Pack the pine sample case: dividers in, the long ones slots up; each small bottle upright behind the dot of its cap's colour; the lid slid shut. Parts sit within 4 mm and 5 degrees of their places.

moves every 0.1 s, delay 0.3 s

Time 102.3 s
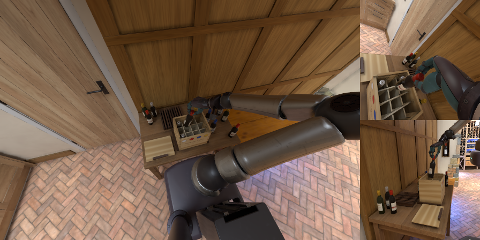C557 R522653362479597512413476544015t515533624i524562625m505563625r490543556l478542551e592554286

R507519494
R509513493
R510509493500500499500
R508507495498500497500
R497505502495500492500
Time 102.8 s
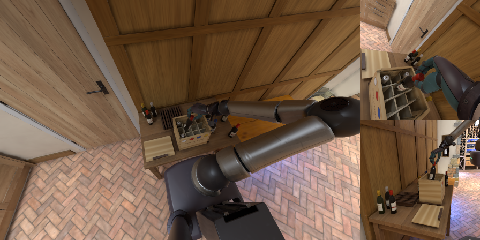C557 R523664361479597512413475544015t515533624i524562625m505563625r490543556l478542551e598563291

R486503509493500488500
R484500510494500489500
hold
hold
R499498499
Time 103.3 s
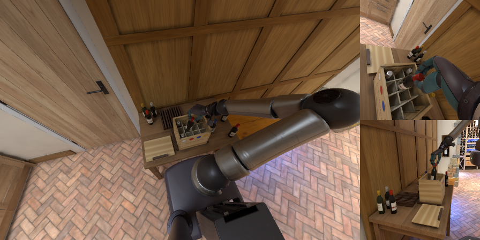C557 R523668361487599507412485544015t515532624i524562625m505563625r490543556l478542551e594560295

hold
hold
R495509502499500497500
R490521505497500494500
R487537506496500492500
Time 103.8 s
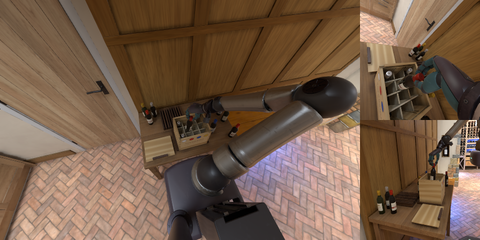C557 R522668362491599505411490545015t515532624i524562625m505563625r490543556l478542551e588556300

R488549506496500492500
R492557504
R496560501
R499557499
R500551498
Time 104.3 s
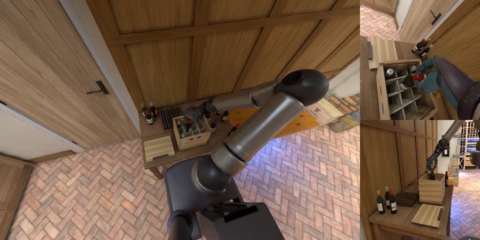C557 R519680364498600501411498545015t515532624i524562625m505563625r490543556l478542551e584559311

R500540498
R499529498
R500516498t504526489i497483493
R500507499
hold
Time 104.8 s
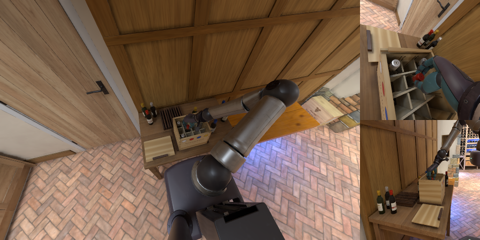C557 R518701364500600500411500545015t515532624i524562625m505563625r490543556l478542551e588577324

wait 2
R501501499t502514496i498492498m500494498
Rt500501500i500500501m500500501
R501501498t500498500i500502500m500502500
Rt500497500i500503500m500503500
Ri500502499
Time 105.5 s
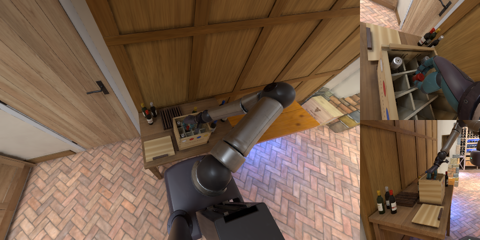C557 R518703365500600500411500545015t515532624i524562625m505562625r490543556l478542551e589581326

hold
hold
hold
R500488499t500494500i500506500m500506500r500499504l501498502
R500477499t500488500i500512500m501512500l500499503
R500463499r500498507l501498506
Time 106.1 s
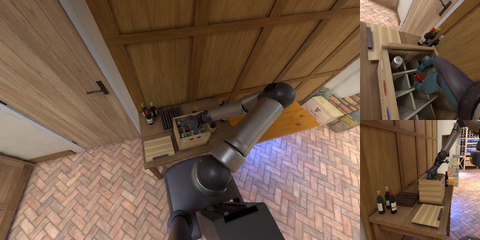C557 R518704364500600500411500545022t515528624i524565625m505565625r490543556l478542551e589582326

R504457499l500499504
R521463500500503500500r500501503e496462472
R542473502500508500500r500500502l500500502e507472465
R560482503500515500500r500500502e517482459
R570487503500520500500r500499503
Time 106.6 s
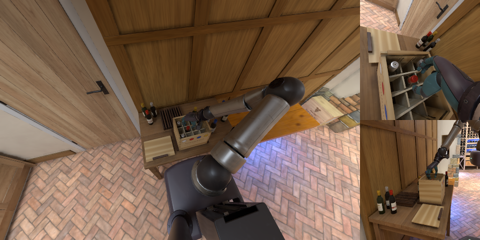C557 R519693364500600501411500545045t515517624i524577625m506577625r490541563l478540557e587573322

R573490503500524500500r500499501l501500501
R574493503500526500500r500499501
R575496504500526500500
R575498504500526500500l500499501
R575502504500526500500
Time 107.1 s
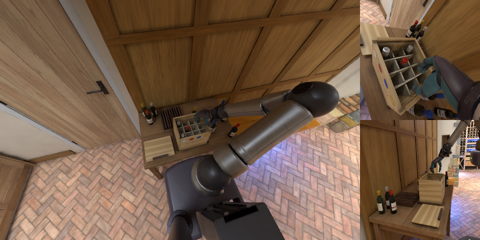C557 R542686366500600500423500564046t515516624i524577625m506577625r490540566l479540559e592565307

R574505504500526500500
R574508503500526499500
R574510503500527499500
R573512503500527499500
R572513504500526500500
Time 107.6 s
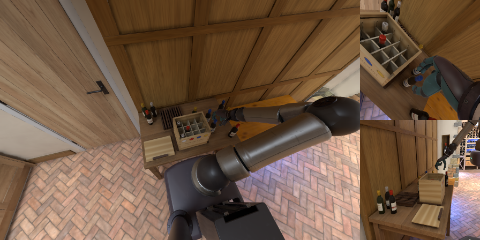C557 R572687368500600500451500587046t515516624i524577625m506577625r490540566l478539560e599565293

R572515504500525500500
R569515504500523500500
R556518502500517499500
R541519502500511499500
R524515500
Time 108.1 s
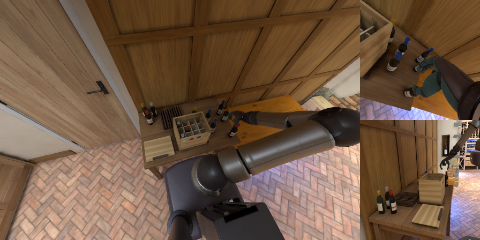C557 R601692370500600500484500599046t515516624i524577625m506577625r490540566l478539560e604570289

hold
hold
hold
hold
hold
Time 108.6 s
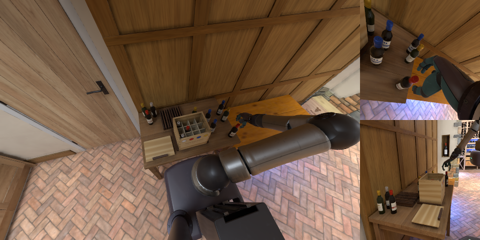C557 R614698370500600500497500600046t515516624i524577625m506577625r490540566l478539560e607577289

R498510500t500512500i500489500m500489500
R498519500
R498524500500501500500t500511500i500489500m500488500
R499521499t500509500i500489500m500489500
R499513499t500508500i500496500m500495500
Rt500497500i500496500m500501500
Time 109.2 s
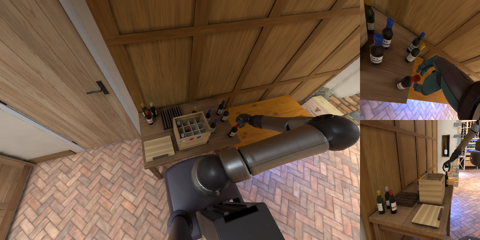C557 R614701370500600500497500600027t515526624i524568625m506568625r490540566l478539560e608579289

Rt501505498i499499499m500497498
Rt502516495i498492498m499490496r500500498l501501498
Rt503528490i498488496m499485494r500500497
Rt503529488i498487495m499485493l501501497
R499500499t503529488i498486495m500484493r500500497
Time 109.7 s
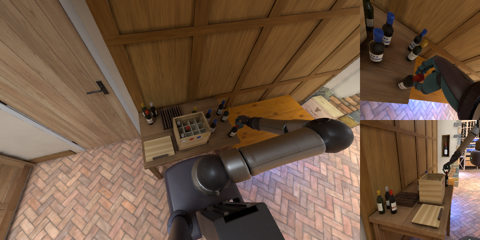C557 R614706370500600500498500600018t515529624i524562625m506563625r490540566l479539560e610584289

Rr500500497l500500498
Rr500500497l500500498
Rr500500497l500500498
R499495499
R498486499r500501497l500501498
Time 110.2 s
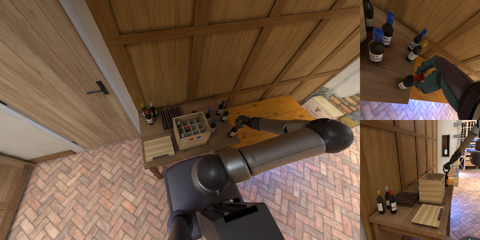C557 R614706370500600500498500600015t515532624i524561625m507562625r490540562l479540556e610584289

R493471498500499500500
R485455497501497500500e481459496
R476446495501491500500r500501498l500501498
R468442493502485501500
R464443492502479501500
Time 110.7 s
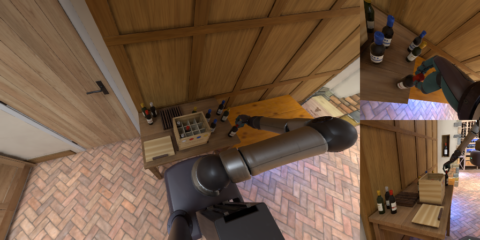C557 R613701370500600500497500600015t515532624i525561625m507562625r490541558l478541553e609581289

R464446491502476502500r499502499
R464449491502474502500
R464450492502474502500
R464450492502474502500
R464451492502474502500
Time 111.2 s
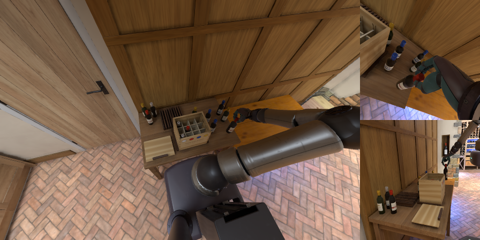C557 R601680368499600502474497597015t515532624i525561625m507562625r490542556l478542551e600564285

R463452491502473503500
R461454491502473503500
R459456491502473503500
R456460490501474503500
R453465490501474503500
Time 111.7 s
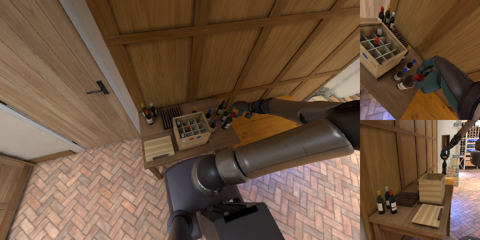C557 R587661365495600504442494581015t515532624i525561625m507562625r490543556l478542551e592553279

R449470490501474503500
R446476489501474503500
R444481489501474504500
R443487488500474504500
R442493488500474504500
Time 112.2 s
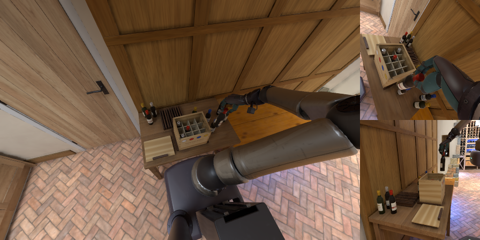C557 R569647362490599504418490556015t515532624i525561625m507563625r490543556l478542551e585547277

R441499488500473503500
R440505488500473503500
R441509488500475503500
R444511488499480503500
R452511490500486502500
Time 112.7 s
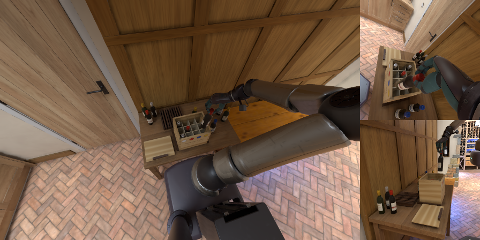C557 R547643358486599500404486523015t515532624i525561625m507563625r490543556l478542551e584546282

R463508492500491501500
R475505494
hold
R494500497500500501500
hold
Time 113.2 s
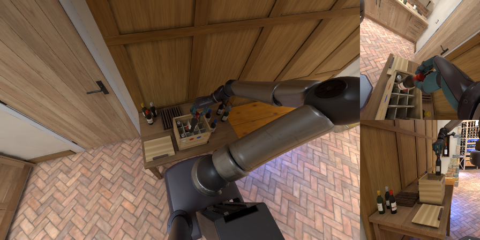C557 R527648354484599496401484500015t515532624i525561625m507563625r490543556l478542551e585549291

hold
hold
R500511500
R500523500
R501533500
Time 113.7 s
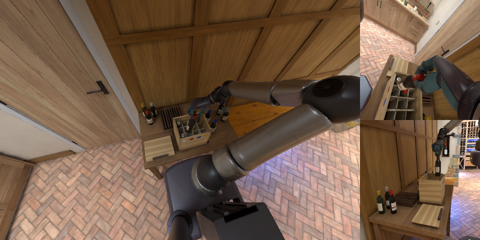C557 R525648353483598496401483500015t515532624i525561625m507563625r490543556l478542551e584550293

R502536498
R503532496
R505527494
R507519495
R509513496
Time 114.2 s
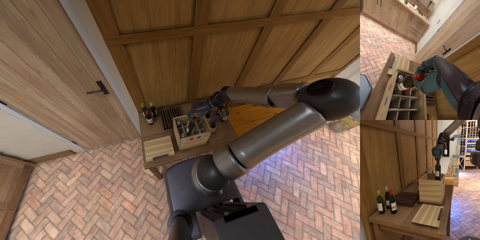C557 R525659353483598495401483500015t515532624i525561625m507563625r490543556l478542551e588555298

R508509498500500499500
R505507499501500498500
R496505498502500494500
R488504496503500491500
R487502496502500491500
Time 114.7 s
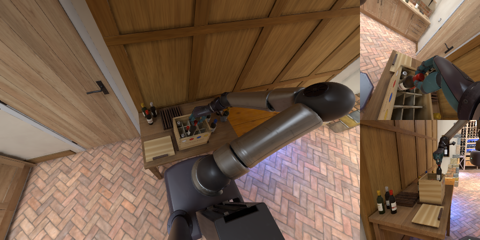C557 R528666352483599495401483500015t515532624i525561625m507563625r490543556l478542551e592560300

hold
R496499498t503527489m498483492
hold
hold
hold
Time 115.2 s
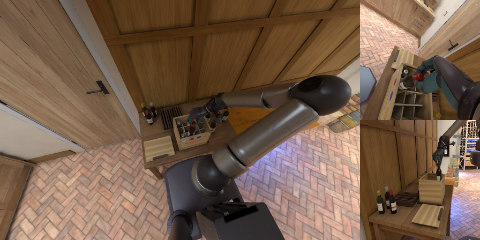C557 R525668352492600498400492499015t515532624i525561625m507563625r490543556l478542551e588557302

R495509498501500497500
R490522498502500495500
R488538498502500494500
R489550499502500494500
R493557499
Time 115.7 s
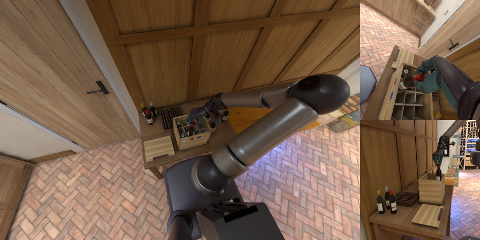C557 R524669352494600498400494500014t516532624i524560625m504562625r490543556l478542551e587556303

R496560498
R499557498501500499500
R500550498t501527489
R500539498
R500528499
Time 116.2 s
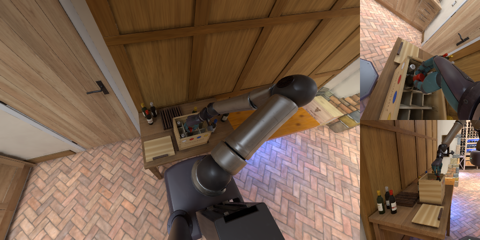C557 R521690352500600500400500500014t516532624i524560625m504562625r490543556l478542551e587567316

R500516499
hold
hold
hold
hold
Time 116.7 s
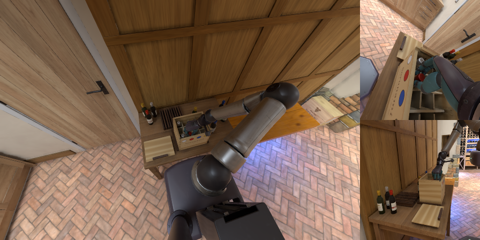C557 R521704351500600500400500500014t516532624i524560625m504561625r490543556l478542551e590580324

Rt500514496i498493498m501492497
R501501500t500501500i500500501m500499500
Rt500498500i500502500m500502500e498499501
Rt500497500i500504500m499504500
Ri500503499
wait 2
